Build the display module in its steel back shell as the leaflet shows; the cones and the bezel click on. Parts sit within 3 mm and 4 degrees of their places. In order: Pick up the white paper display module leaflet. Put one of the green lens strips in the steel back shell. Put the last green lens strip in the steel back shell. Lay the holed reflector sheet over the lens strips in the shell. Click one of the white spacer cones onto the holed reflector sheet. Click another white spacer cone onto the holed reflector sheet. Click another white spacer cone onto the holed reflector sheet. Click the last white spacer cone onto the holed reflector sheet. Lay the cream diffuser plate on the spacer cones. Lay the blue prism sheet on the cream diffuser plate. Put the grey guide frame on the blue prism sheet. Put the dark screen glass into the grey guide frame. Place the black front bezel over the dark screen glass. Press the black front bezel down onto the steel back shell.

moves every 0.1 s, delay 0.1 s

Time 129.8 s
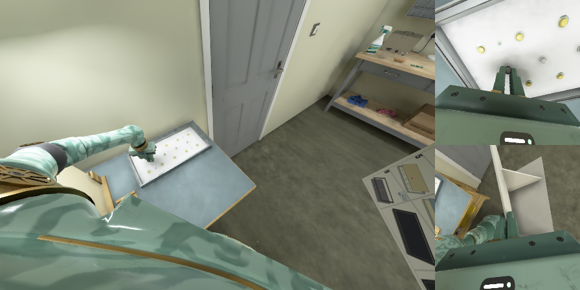C551 R636558259497590543599509487003e617514166 L409669360500600503599500512011e392575300 E522551

L500513499
L500517499
hold
hold
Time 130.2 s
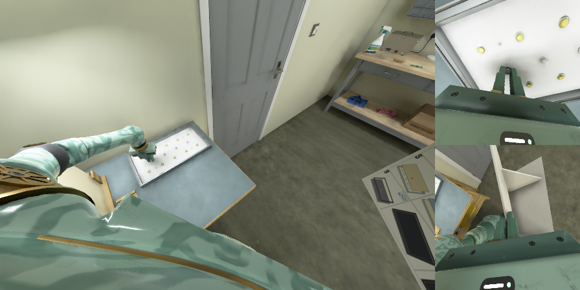C551 R636558259497590543599509487003e617515167 L409669361500600504599500512011e392576301 E522551

hold
L501511498
L501507498
L501503498
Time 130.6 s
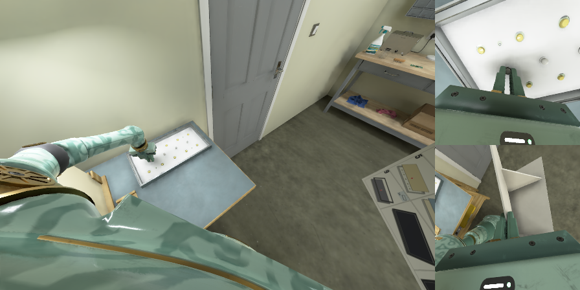C551 R636558259497590543599509487003e617515166 L409669361500600504599500512011e392575300 E522551

L501500498
L501499498
hold
L500499500
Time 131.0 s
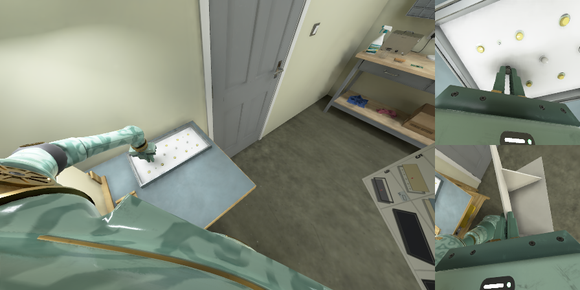C551 R636558259497590543599509487003e617514166 L409669359500600503599500512011e392575300 E522551

hold
hold
L500498500
L500497500
hold
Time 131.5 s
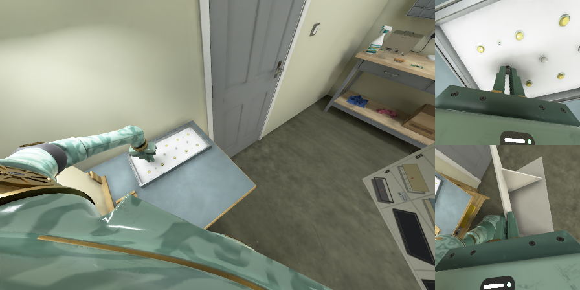C551 R636558259497590543599509487003e617514166 L410669360500600503599500512011e392575300 E522551

hold
hold
L500496500
L500492500
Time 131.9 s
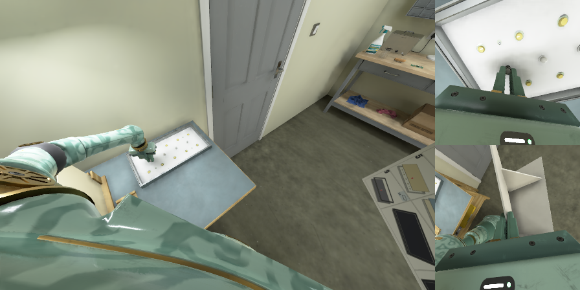C551 R636558259497590543599509487003e617514166 L410668360500600503599500512011e391574300 E522551

L499493500
hold
hold
hold
L500503500
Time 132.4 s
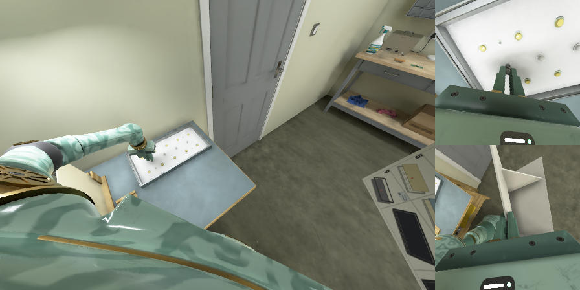C551 R636558259497590543599509487003e617514166 L409666360500600503599500512011e390573300 E522551

L500507500
L500508500
L500508500
L500508500
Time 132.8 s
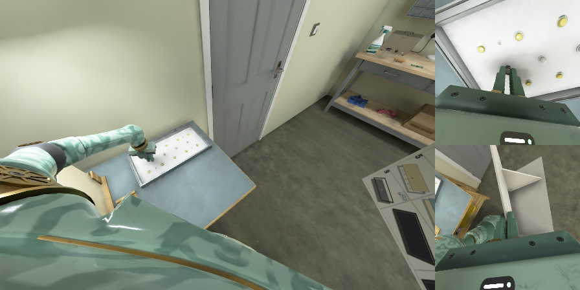C551 R636558259497590543599509487003e617514166 L409668360500600503599500512011e392575300 E522551

L500508500
L500508500
L500511500
L499511500500500500500
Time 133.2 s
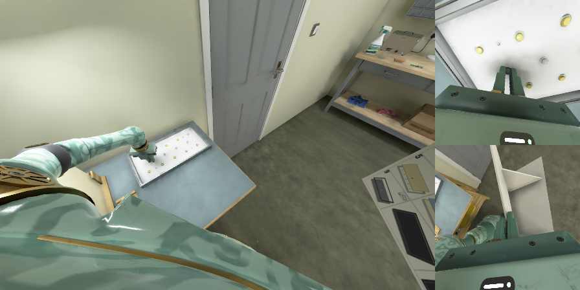C551 R636558259497590543599509487003e617515166 L409671361500600503599500512011e393576301 E522551

hold
hold
L499508500
L499505500
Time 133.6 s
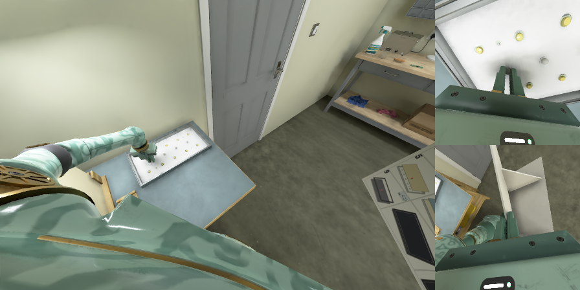C551 R636558259497590543599509487003e617515167 L409671361500600504599500512011e393577301 E522551

L499502500
L499499500
L499498500
hold
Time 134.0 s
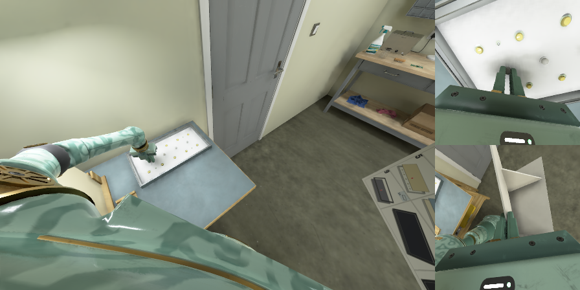C551 R636558259497590543599509487003e617514166 L410670360500600503599500512011e393576300 E522551

hold
L499499500500500500518
hold
hold
hold
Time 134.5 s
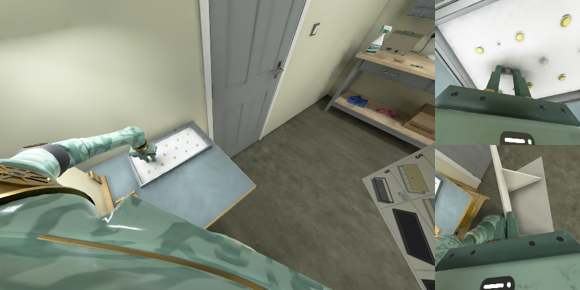C551 R636558259497590543599509487003e617514166 L409670360500600503599500512029e392576300 E522551

L500493500
L501481500
L500469499
L500461499
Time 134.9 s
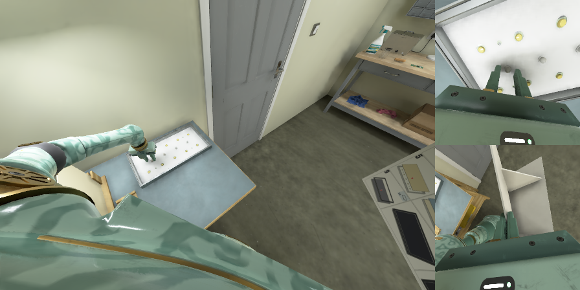C551 R636558259497590543599509487003e617514166 L409666360500600503599500512029e391573299 E522551

L499455499
L500451500
L500450500
L500449499
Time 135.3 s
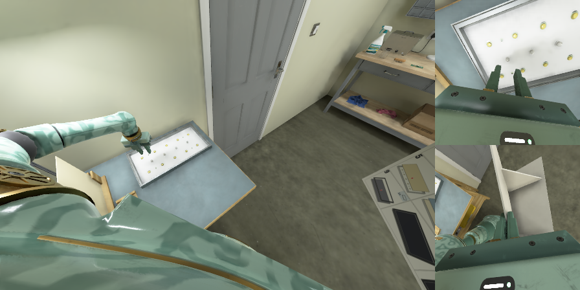C551 R636558259497590543599509487003e617515166 L410647360500600504599500512029e383561298 E522551

L499448499500500500505
L499449500
L500449500
L500449500
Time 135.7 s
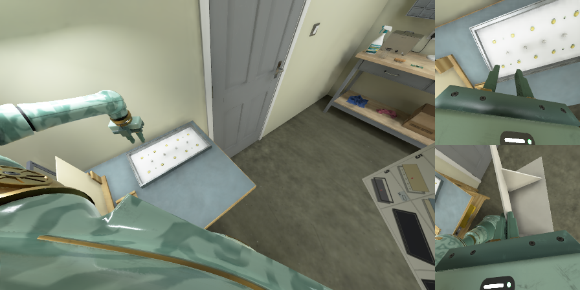C551 R636558259497590543599509487003e617515166 L409625360499600504599500512034e378548296 E522551

L500448500
L499448500
L499449500
L500449500
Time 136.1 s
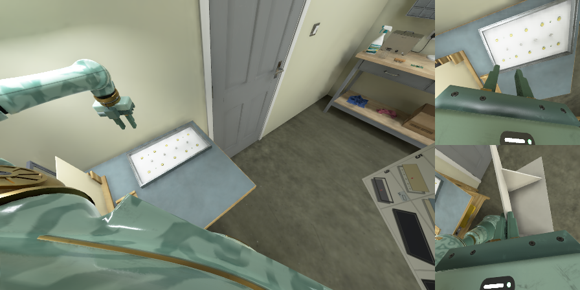C551 R636558259497590543599509487003e617514166 L409602360500600504599500512034e376539294 E522551

L500460500
L499481500
hold
hold
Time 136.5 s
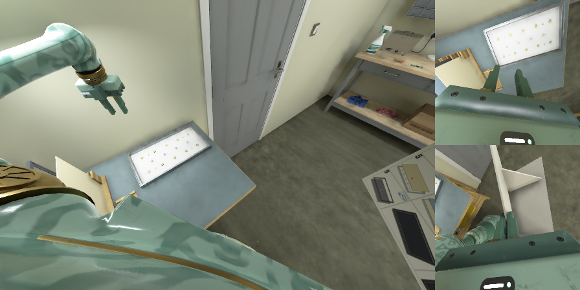C551 R636558259497590543599509487003e617515166 L409586360500600504599500512034e376537294 E522551

hold
B501499502
B502497508
B504495518
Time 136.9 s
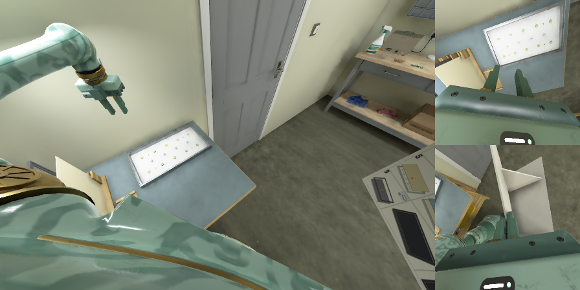C551 R636558259497590543599509487003e617515166 L410586360500600504599500512034e376537294 E522551

B507492527
B510489536
B512486544
B515484552
